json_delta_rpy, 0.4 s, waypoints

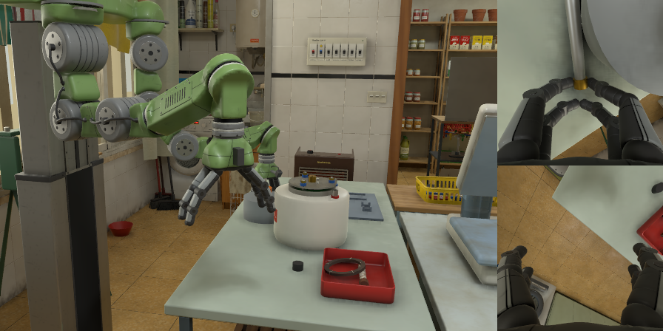R 506 -375 228, 0 0 -100, 76 66 0, 126, tips 19 -85 140, 18 85 140, -18 85 140, -18 -85 140. L 433 410 17, 0 0 -100, -73 -68 0, 17, tips 18 17 146, 18 -16 146, -18 -7 142, -18 7 142. Base. Camera 728 -1175 503, -22 95 -21, 97 23 1

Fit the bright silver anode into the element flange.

{"right": {"position": {"x": -0.2, "y": 0.1, "z": 0.1}, "thumb": {"thumb_x": 0.0, "thumb_y": 0.5, "thumb_z": 0.0}, "index": {"index_x": 0.0, "index_y": 0.2, "index_z": 0.1}, "middle": {"middle_x": 0.0, "middle_y": -0.2, "middle_z": -0.1}, "ring": {"ring_x": 0.0, "ring_y": 0.4, "ring_z": 0.5}}, "left": {"position": {"x": 5.9, "y": 23.1, "z": 2.8}, "rotation": {"roll": -0.1, "pitch": 0.2, "yaw": 5.4}, "grip": 0.02, "thumb": {"thumb_x": 0.0, "thumb_y": -9.9, "thumb_z": -2.9}, "index": {"index_x": 0.0, "index_y": 13.7, "index_z": -4.7}, "middle": {"middle_x": 0.0, "middle_y": 2.4, "middle_z": -1.3}, "ring": {"ring_x": 0.0, "ring_y": -3.2, "ring_z": -0.5}}, "base": {"forward": 0.1, "left": -0.1, "turn_left": 0.0}}
